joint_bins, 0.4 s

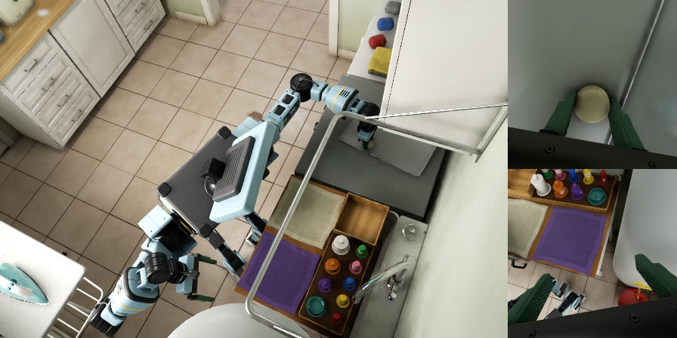R joints 147 75 -61 132 -58 91 -155, 340 -252 317, 42 40 -82, 69 -73 0, 110. L joints 123 106 -93 100 89 -84 5, 331 645 25, 9 2 -100, 19 -98 0, 43. Torso joints 362. Base. Camera 800 -235 1596, -43 25 -87, 71 68 -16

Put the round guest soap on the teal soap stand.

128 128 128 128 128 128 128 255 129 128 133 128 129 122 128 93 128 128 128 128
